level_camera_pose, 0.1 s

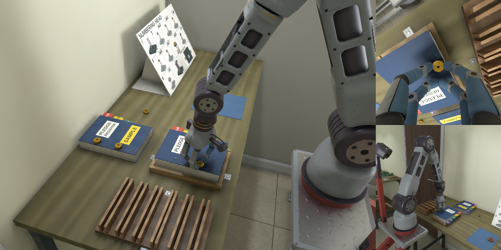R 58 666 621, -6 100 5, -68 0 -73, 18, tips 18 -17 147, 18 17 147, -18 6 142, -18 -5 142. Base. Camera 747, 3 65 76, 100 -5 0
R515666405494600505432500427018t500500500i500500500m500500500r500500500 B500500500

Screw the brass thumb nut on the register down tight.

R516666406497600507406499465003t500517493i500477491m500491496r500510495
